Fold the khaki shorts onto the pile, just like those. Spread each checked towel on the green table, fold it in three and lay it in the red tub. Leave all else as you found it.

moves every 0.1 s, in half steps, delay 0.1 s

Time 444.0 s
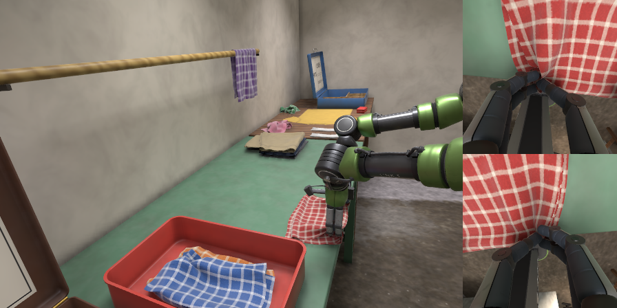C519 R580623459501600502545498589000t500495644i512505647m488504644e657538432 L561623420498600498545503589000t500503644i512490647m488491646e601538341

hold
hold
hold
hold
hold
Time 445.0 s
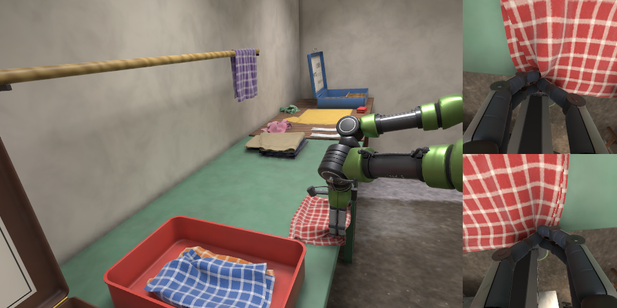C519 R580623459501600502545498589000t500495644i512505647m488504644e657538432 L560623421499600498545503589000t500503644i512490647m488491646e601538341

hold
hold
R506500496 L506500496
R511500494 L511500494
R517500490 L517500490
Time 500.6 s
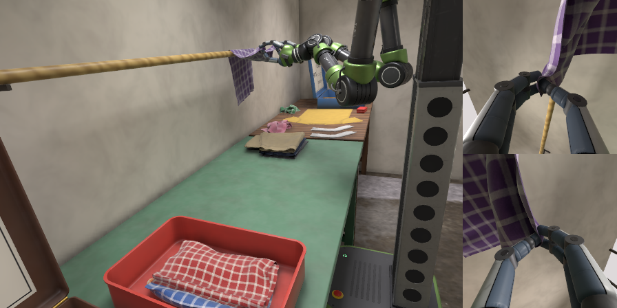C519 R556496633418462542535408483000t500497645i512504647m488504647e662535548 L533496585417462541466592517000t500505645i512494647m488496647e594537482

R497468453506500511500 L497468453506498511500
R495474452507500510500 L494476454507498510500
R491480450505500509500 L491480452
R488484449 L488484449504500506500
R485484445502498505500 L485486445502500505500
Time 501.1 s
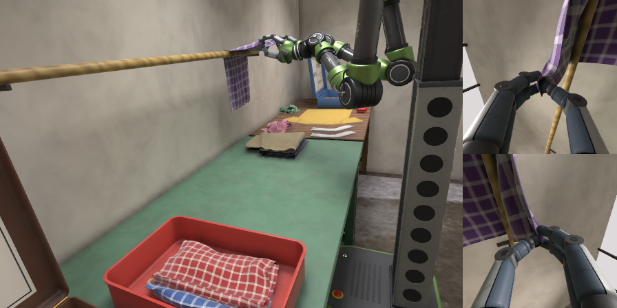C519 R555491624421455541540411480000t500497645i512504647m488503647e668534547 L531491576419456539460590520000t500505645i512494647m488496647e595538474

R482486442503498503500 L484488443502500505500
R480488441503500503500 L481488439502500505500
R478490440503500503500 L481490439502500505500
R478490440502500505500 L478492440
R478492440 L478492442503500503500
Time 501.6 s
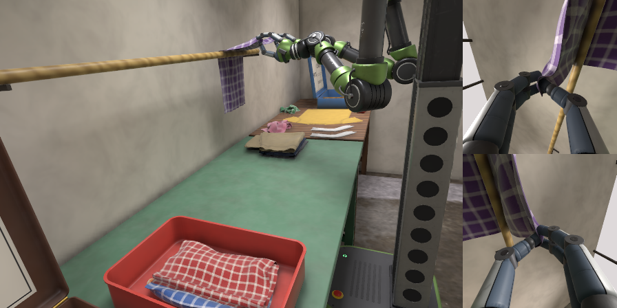C519 R551489612422452540543412479000t500497645i512503647m488503646e674533552 L527489565421453539458588521000t500505645i512494647m488496647e596538464

R478494442502500505500 L478494442503500503500
R477496444 L477496444503500503500
R476496446503498503500 L479498445
R478498446 L478498446501498503500
R479498449 L479498449
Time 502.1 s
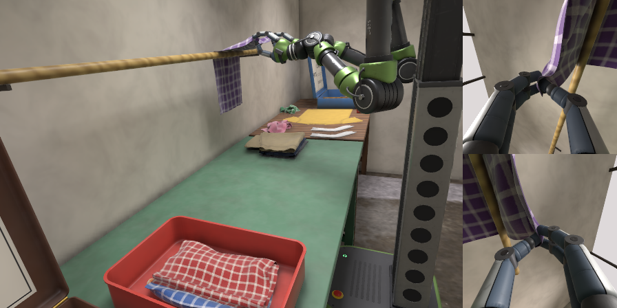C519 R546488602423450539545413478000t500497645i512503647m488503646e675533559 L523488554422451538456587522000t500505645i512494647m488496647e600537456

R478498451 L478500451
R478498451 L480500452502500501500
R480498452 L480500452
R479498454501500503500 L480498452
R479498454 L479498454
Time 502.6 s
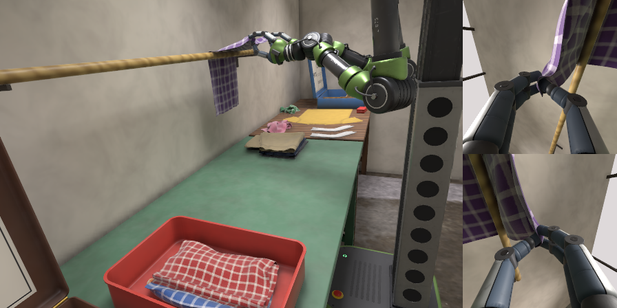C519 R542488592423450539545414478000t500497645i512503647m488503646e672534565 L518488545422450538455587523000t500505645i512494647m488496647e605536449

R478500455 L481500454
R480498456 L480500456
R482498457 L482498457
R482500457 L481498459501500503500
R483500460 L483498460
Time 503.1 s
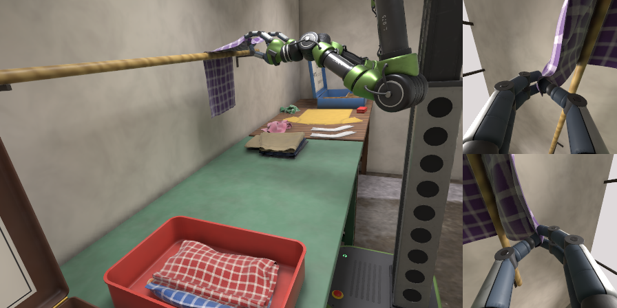C519 R537488584423449539546414478000t500497645i512503647m488503646e667536568 L514488537422450538455586523000t500505645i512494647m488496647e610535446

R483498460 L483500460
R484498462 L482500461
R483498464 L484500462
R483498464 L483500464
R484498467 L486498468
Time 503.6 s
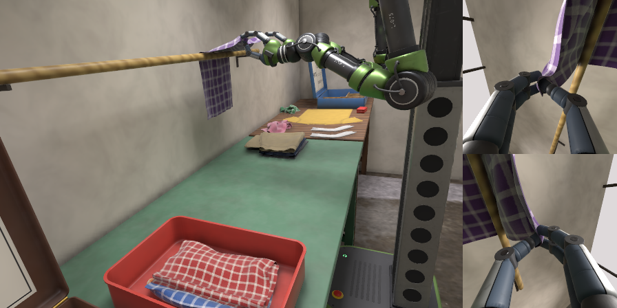C519 R534488577423449539546414478000t500497645i512503647m488503646e661537569 L510488529423449538454586523000t500505645i512494647m488496647e616533445

R489498475 L491498476
hold
hold
R503500499
hold
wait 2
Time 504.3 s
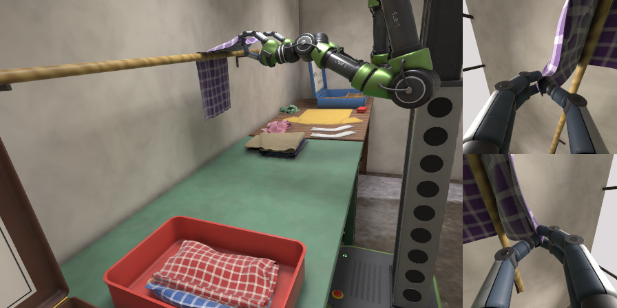C519 R532488574423449539546414478000t500497645i512503647m488503646e658537569 L509488526423449538454586523000t500505645i512494647m488496647e618533446

hold
hold
R502500501 L502500501
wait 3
R499500493 L497498492
R495500482502500501500 L493498486499500502500
R491500476 L490498478
R488500473 L489498475
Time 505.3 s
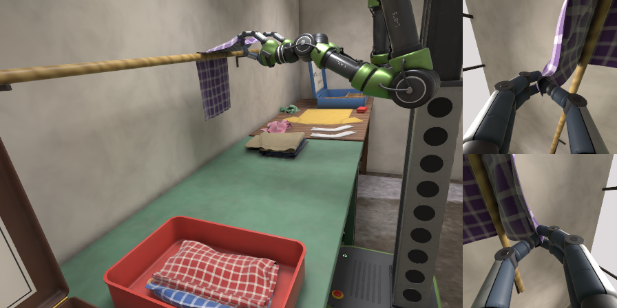C519 R531488572423449538546414477000t500497645i512503647m488503646e657537569 L508488525423449538454586523000t500505645i512494647m488496647e619533446

R488500473 L488498473
R489500475 L489498475
R495500482 L493498482
hold
hold
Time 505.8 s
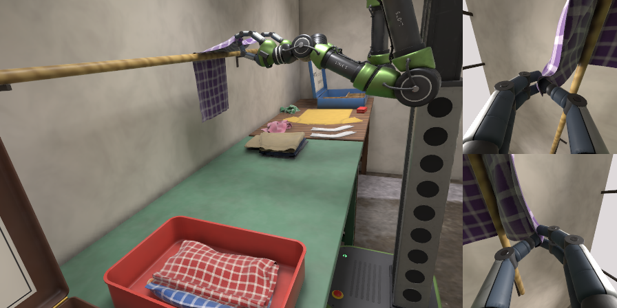C519 R529488568423449538546414477000t500497645i512503647m488503646e654538568 L505488521423449538454586523000t500505645i512494647m488496647e622532448

hold
L503500499
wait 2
R500508500 L502508501499500497500
R499516502499500497500 L499516502
R499524502498500495500 L499526502498500495500
R499528502496502494500 L499530502496500494500
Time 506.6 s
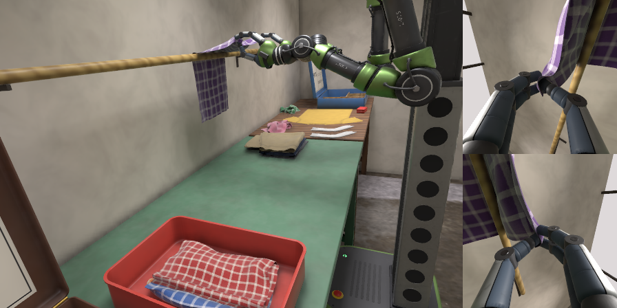C519 R529490568423449538545414477000t500497645i512503647m488503646e654538568 L505490521423450538455586522000t500505645i512494647m488496647e622532448

R499532502495502491500 L499532502495500491500
R497536501495500491500 L499534502495502491500
R497538501495500491500 L499538502495502491500
R499540502495500491500 L499540502495500491500
R499540502495500491500 L499542502495500491500
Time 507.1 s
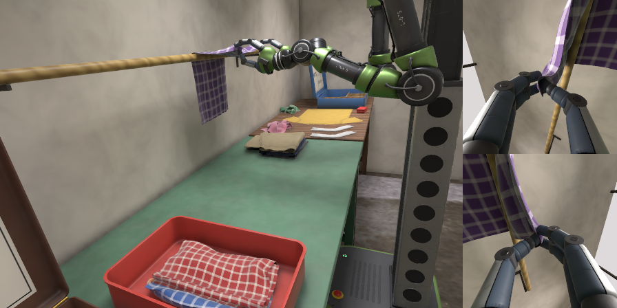C519 R528497568420455540540411480000t500497645i512503647m488503646e655537569 L504497521420455540460589520000t500505645i512494647m488496647e623532447

R499542502494500489500 L499544502496500489500
R499544502494500489500 L500546500494500489500
R502546501494500489500 L500546500494500489500
R502548501494500489500 L500548500494500489500
R502550501494500489500 L502550501494500489500
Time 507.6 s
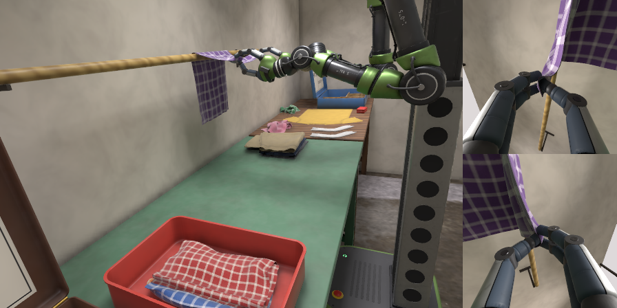C519 R527506569417462542534407483000t500497645i512503647m488503646e657537569 L504506521417462542466593517000t500505645i512494647m488496647e624531446

R502552501494500489500 L502550501494500489500
R502552501492500488500 L502552501493500486500
R503554499494500489500 L503554499494500489500
R503556499494500489500 L503556499494500489500
R503558499496500489500t500530479 L505558498495500491500
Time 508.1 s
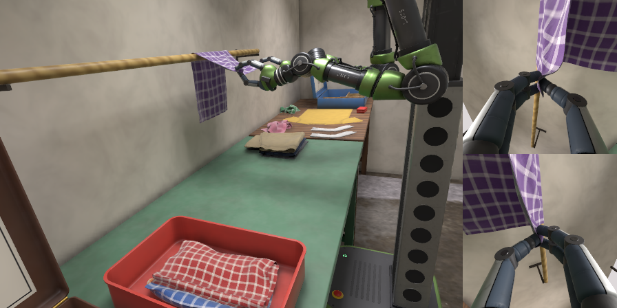C519 R527516569415470543526404487000t500497645i512503647m488503646e659537570 L504517522415471543474596513000t500505645i512494647m488496647e625531446

R505558498495500491500 L505560498495500491500
R508560497497500492500 L508560497497500492500
R511562496497500492500 L508562497497500492500
R511564496496500494500 L511562496497500492500
R511562494496500494500 L513562495496500494500
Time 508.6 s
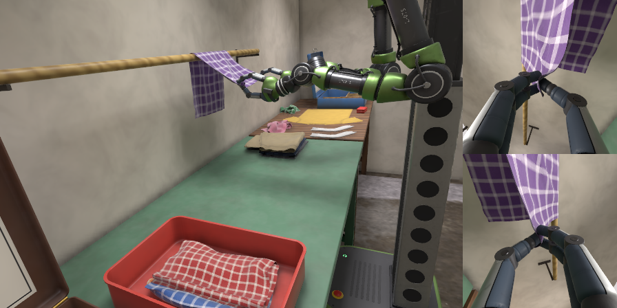C519 R528528568413477544521403489000t500497645i512503647m488503646e661537571 L505529521413477544480597510000t500505645i512494647m488496647e627530444

R511564494496500494500 L514562493496500494500
R514562493497500492500 L515562491497500492500
R517562492495500491500 L517562492495500491500
R518560493495500491500 L517560492495500491500
R519558491495498491500 L519558491495500491500
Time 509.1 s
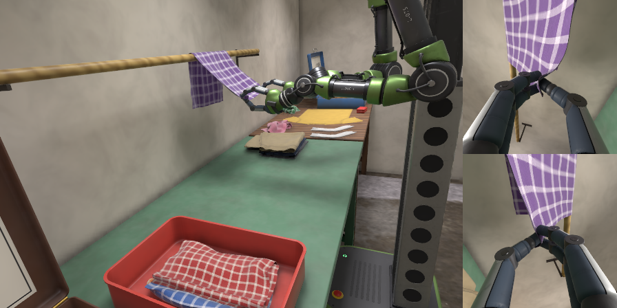C519 R530541567412482545516402492000t500497645i512504647m488503646e663536572 L507541520412483544484598508000t500505645i512494647m488496647e628529443

R519556491497498492500 L519556491497500492500
R523554488495500491500 L523554488495500491500
R527552488495500491500 L528552486495500491500
R533548484496500489500 L534548482495500491500
R539546482496500489500 L539546482495502491500
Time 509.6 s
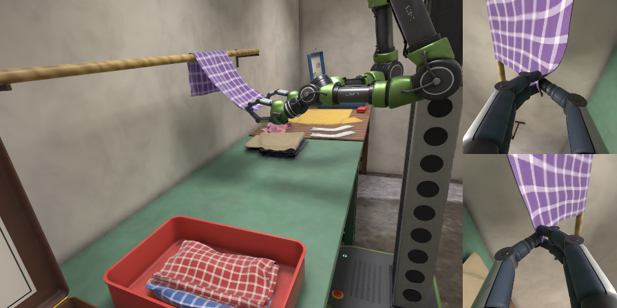C519 R535552565411489545510401495000t500497645i512504647m488503646e665536574 L511553518411489544490599505000t500505645i512494647m488496647e631527440

R542544479496500489500 L542544479496502489500
R545544478493500490500 L545544476494500489500
R547542477493500490500 L545542476494500489500
R547540477493500490500 L548540475493500490500
R547538477494500489500 L545538476494500489500
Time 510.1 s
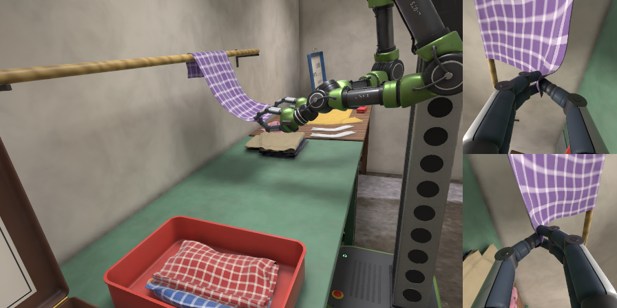C519 R543561561411496545503400499000t500497645i512504647m488503646e668535578 L519562514411497545497600502000t500504645i512494647m488496647e635523435

R545536478495500487500 L545536476494500489500
R545532478495500487500 L545532478495500487500
R545530478493500486500 L546530479493500486500
R545528476493500486500 L545528478493500486500
R545528478493500486500 L545528476493500486500
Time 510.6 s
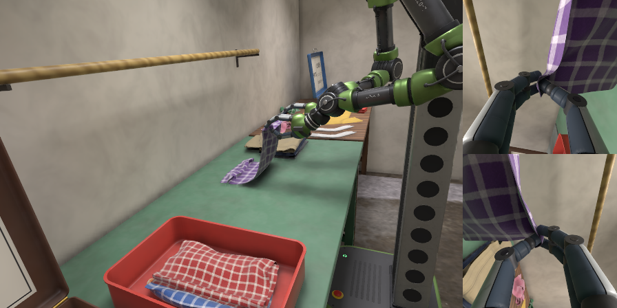C519 R552568556411506545495400503000t500497645i512504647m488503646e669533583 L529569509411506545506600497000t500504645i512494647m488496647e636519428

R542528479493500486500 L543526477492500488500
R539528480493500486500 L542528479492500488500
R537528481493500486500 L537528481492500488500
R534530482493500486500 L534530482493500486500
R533530484493500486500 L531530483493500486500
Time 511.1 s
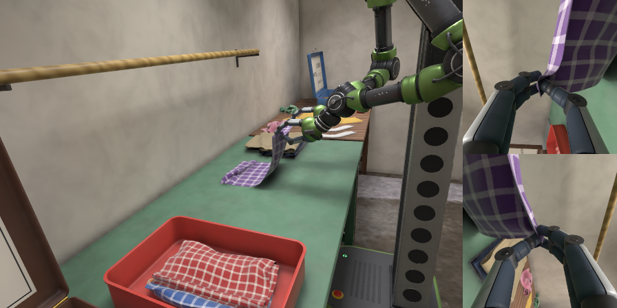C519 R560574552412516545485401507000t500497645i512504647m488503646e668533587 L537574505412516544514599492000t500504645i512494647m488495647e635516420

R531532485493500486500 L531530485493500486500
R528532486493500486500 L528532486493500486500t500471481
R525532487493500486500 L527532488493500486500
R525532489492500488500 L525532489493500486500
R522530490492500488500 L522530490493500486500
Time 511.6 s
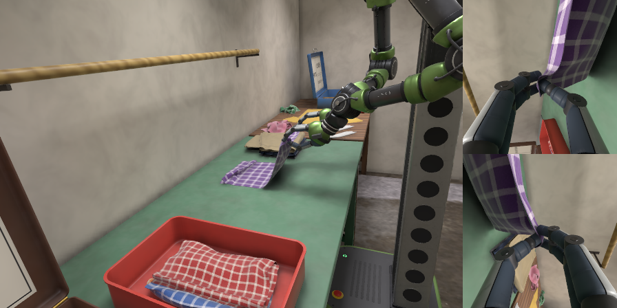C519 R566581549414526544476404512000t500498645i512503647m488503646e668533589 L542581502414526543524596488000t500504644i512494647m488495647e633514416

R519530491492500488500 L519528491494500489500
R518528493494500489500 L518528493494500489500
R517526492494500489500 L517526492494500489500
R514524493495500491500 L514524493
R509516495496500494500 L511518496496500494500
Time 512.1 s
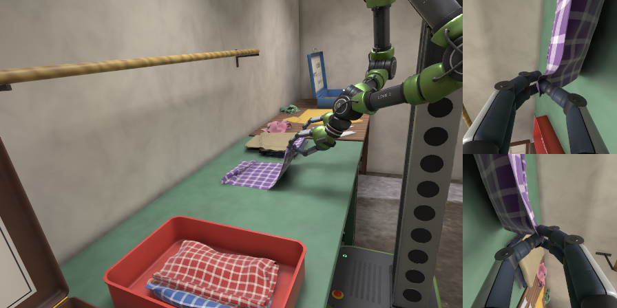C519 R570587547416535542469406516000t500498645i512503647m488503646e667532589 L546587500416535542531594484000t500504644i512494647m488495647e631514415

R505510498
L502504501499500497500
hold
hold
hold
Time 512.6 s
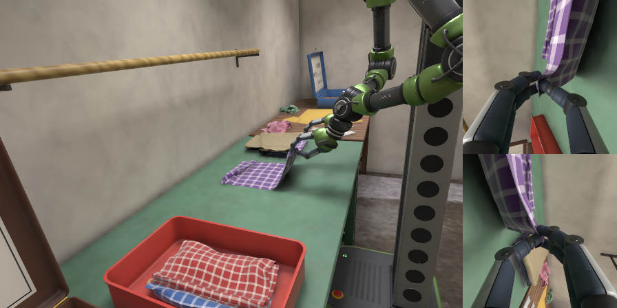C519 R570589547417537542467407517000t500498645i512503647m488503647e667532589 L547589500417538542533593483000t500504644i512494647m488495647e631514415

hold
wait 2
R497500501 L499500502
hold
hold
L500500500
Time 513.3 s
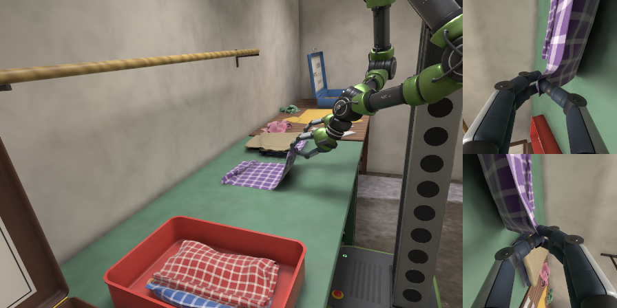C519 R570589547417537542467407517000t500498645i512503647m488503647e667533589 L547589500417538542534593483000t500504644i512494647m488495647e631514415

hold
hold
hold
R508504497499500497500 L508504497499500497500
R517510492498500495500 L514510493498500495500
R523516488496500489500 L521516487495500491500
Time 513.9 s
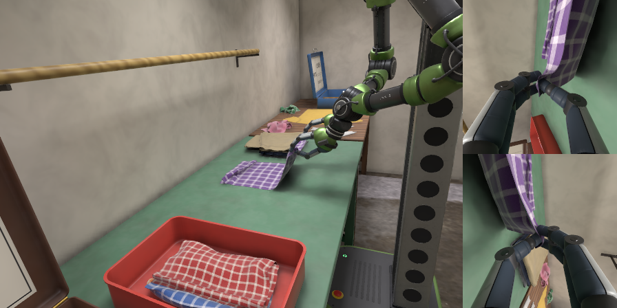C519 R571589547417538542466408517000t500498645i512503647m488503647e667532589 L548589499418539542535592483000t500504644i512494647m488495647e630514414

R528522486495500487500 L526522485494500489500
R531524485493500486500 L529524484493500486500
R533526484491500485500 L534526482491500485500
R537530481492498483500 L535528480491500485500
R539532480490498483500 L538532479492500483500
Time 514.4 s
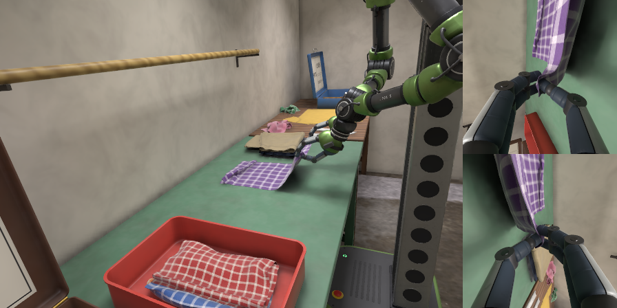C519 R577594544421547540458412521000t500498645i512503647m488503647e666532591 L554594496421548540542588478000t500504644i512494648m488495647e626513410

R539534480491500481500 L538534479490500483500
R542534479491500481500 L540534478491500481500
R542536479491500481500t500529480 L542536479491500481500
R545538478489500480500 L543538477489500480500
R545540478489500480500 L543540477489500480500
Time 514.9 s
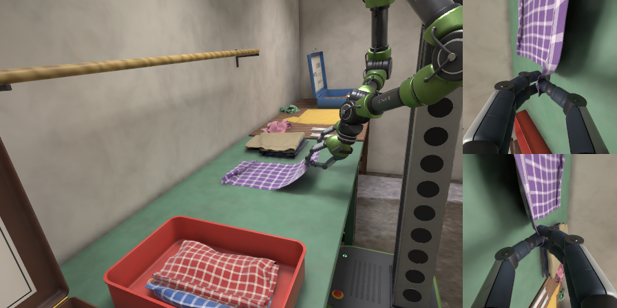C519 R586601539428559536447419526000t500498645i512503647m488503647e664532592 L562601492428559536553581474000t500504644i512494648m488495647e618512406

R544540480489500480500 L543540477489500480500
R542542479489500480500 L542542479489500480500
R542542479489500480500 L542542479491500481500
R541542481489500480500 L542542479491500481500
R540542483491500481500 L541542481491500481500
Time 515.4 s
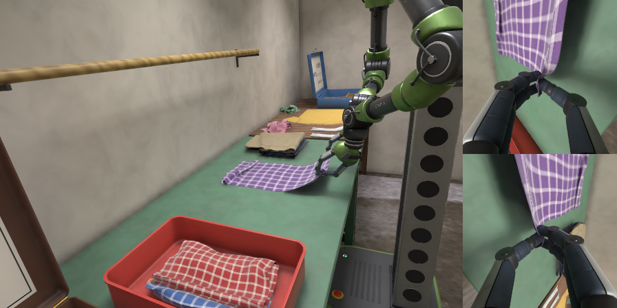C519 R594610535437571532437429532000t500499644i512503647m488503647e663533592 L570610487437570532563571468000t500504644i512494648m488495647e608512403

R540540483491500481500 L541540481491500481500
R540538483490500483500 L541538481490500483500
R539534482492500483500 L539534480492500483500
R536532483493500486500 L537532481491500485500
R535528485495500487500 L534528482492500488500
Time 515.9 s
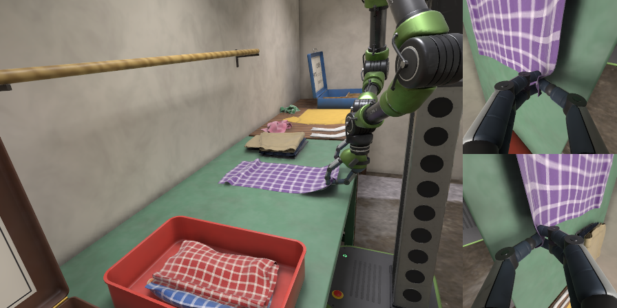C519 R602618531445579528429439535000t500499644i512503647m488504647e661533591 L578618483445579528571561465000t500504644i512494648m488495647e596514403

R535524485494500489500 L534524482494500489500
R532522486494500489500 L532520486496500489500
R527518488495500491500 L527518488495500491500
L521512492
R511506496
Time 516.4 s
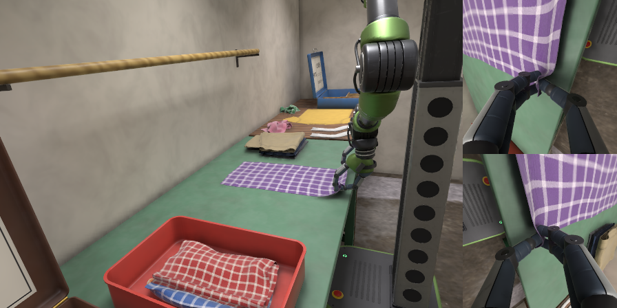C519 R608622528451583525425445537000t500499644i512503647m488504647e660533592 L583622480450583525574555463000t500504644i512494648m488495647e574514408

L507502499499500497500
R503500499498500499500 L503500499
R502500501
hold
hold
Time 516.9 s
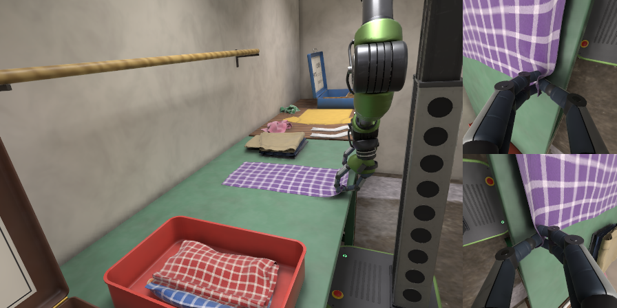C519 R608622528451584524425445538000t500499644i512503647m488504647e660533592 L584622480451584524575554463000t500503644i512494648m488495647e574514408

hold
Rt500528481m500476486 Lt500472482i500526485
Rt500517488i500485491m500485491 Lt500482489i500517490m500515491
Rt500496498i500504498m500504498 Lt500503498i500499497m500497497
Rt500480501i500516499m500516500 Lt500518501i500486499m500485499
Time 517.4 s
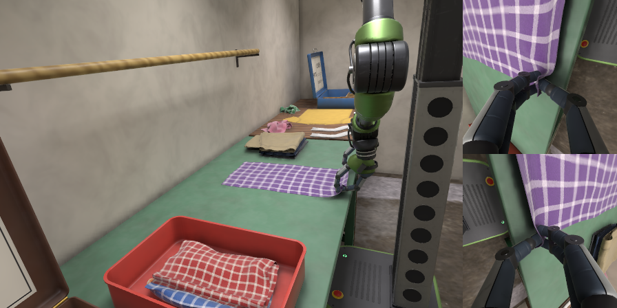C519 R608622528451584524425446538000t500498643i512504646m488504646e660533592 L584622480451584524575554463000t500504643i512493647m488494646e575514408

Rt500477502i500519500m500519501 Lt500521502i500484500m500483500
Rt500479503i500517501m500518501 Lt500518502i500485501m500485501
Rt500492501i500507501m500508501 Lt500507501i500493501m500493501
Rt500499500m500502500 Lt500501500i500498500m500498500
Rm500499500 Lt500499500
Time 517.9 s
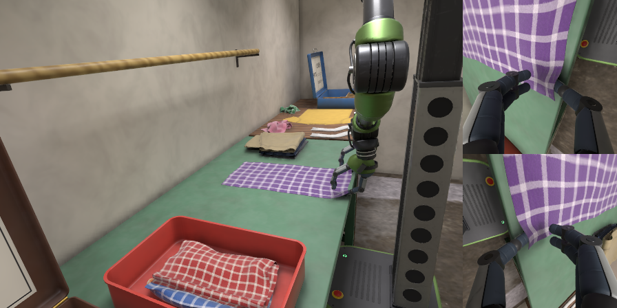C519 R608622528451584524425446538029t500477645i512522647m488523647e660533592 L584622480451584524575554463028t500523645i512478647m488478647e575514408

Li500501500m500501500
Rt500501500m500499500
hold
L502500501
R505500498 L505500498
R508500497499500497500 L510498498498500499500
R511498494 L513498495499500497500
R514498493498500495500 L513496495497500497500
R515496491498500495500 L516496494498500495500
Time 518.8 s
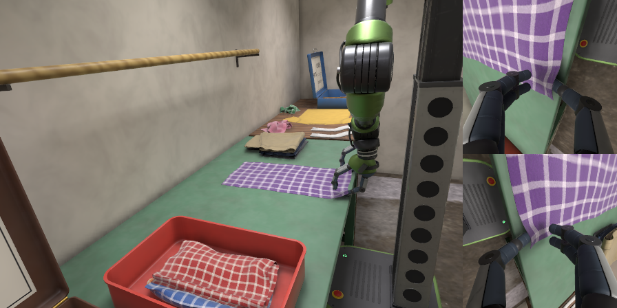C519 R610622528452584524424446538028t500477645i512522647m488522647e659533592 L585622479452584524575554462028t500523645i512478647m488478647e565514413

R517496492498500495500 L517496492496500494500
R517494492497500492500 L518494493495500491500
R517492492493500490500 L517492492495500491500
R514490493493500486500 L514488493492500488500
R514486493491500485500 L514484493491500485500
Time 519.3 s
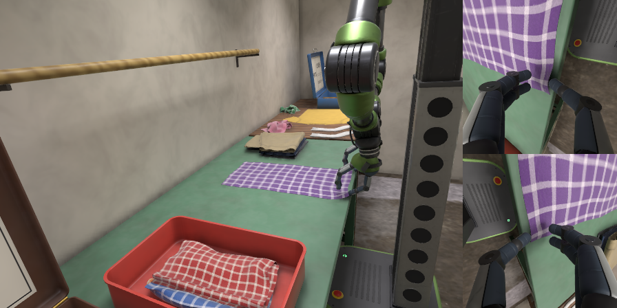C519 R613621526457587522422451539028t500477645i512522647m488522647e660533592 L588621478456587522578549461028t500523645i512478647m488478647e566514411

R513484495492500483500 L513482495490500483500
R512480497490500483500 L513480495490500483500
R510480498491500481500 L512480499491500481500
R504484502491500481500 L505484502491500481500
R497486501489500480500 L500486504492500479500
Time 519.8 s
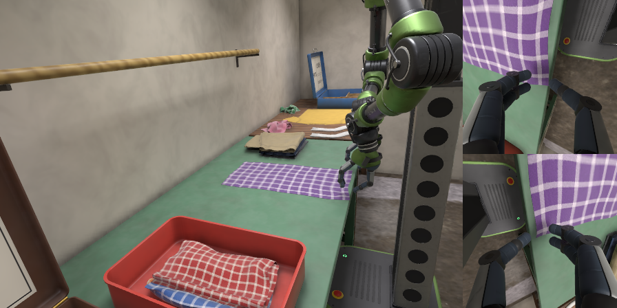C519 R615618525467593517417463541028t500477645i512522647m488522647e663533591 L591618476466593516583537458028t500523645i512478647m488478647e608513404

R494488504489500480500 L496488505490500478500
R491488505488500477500 L491490505489500475500
R488490508487500475500 L488490508487500475500
R486492507487500475500 L486492507487500475500
R484498506488500477500 L483496508488500477500
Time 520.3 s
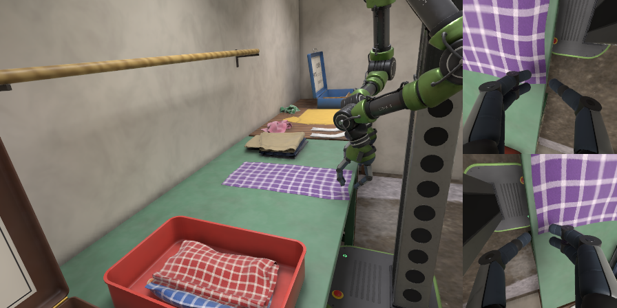C519 R614616525482598509412480544028t500477645i512522647m488522647e667533585 L590616477482598509587521456028t500523645i512478647m488478647e634518423

R484502506491500481500 L484502506489498480500
R488508508493500486500 L485508504491498485500
R489510506496500489500 L489510506494500489500
R491512505497500492500 L491512505495500491500
R494508504498500495500
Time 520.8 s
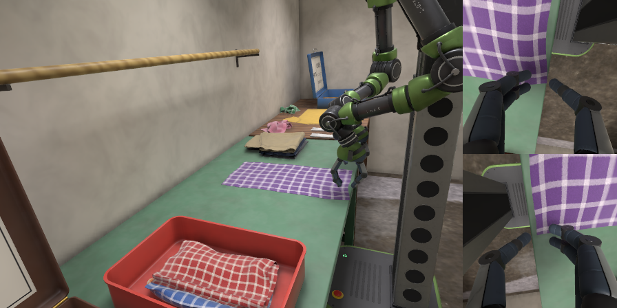C519 R612617526494600503411493544028t500477645i512522647m488522647e666535580 L588617478493600503589508455028t500523645i512478647m488478647e634523434

hold
hold
R500500500
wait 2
R496512500499498497500 L496514498499500497500
R493526501498498495500 L495526498498498495500
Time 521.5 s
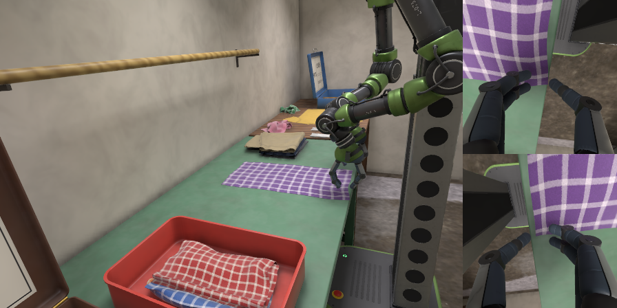C519 R611618527495600503411495544028t500477645i512522647m488522647e666535579 L587618479495600502589505455028t500523645i512478647m488478647e634524435

R488538501496498494500 L493538497497496492500
R488540503495498491500 L491538496497496492500
R490530502496498494500 L495528498496498494500
L496516498
hold
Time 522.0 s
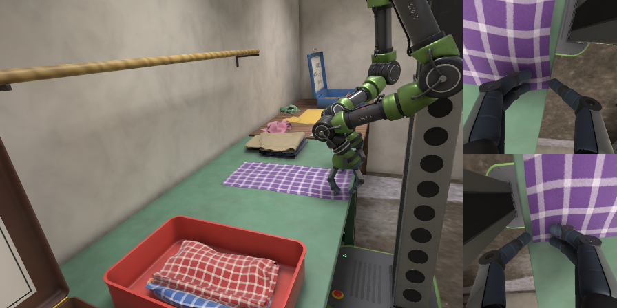C519 R609624527500600500410500543028t500477645i512522647m488522647e662536575 L586624478499600500590501457028t500523645i512478647m488478647e631527441

hold
hold
hold
L500502500
R500502500
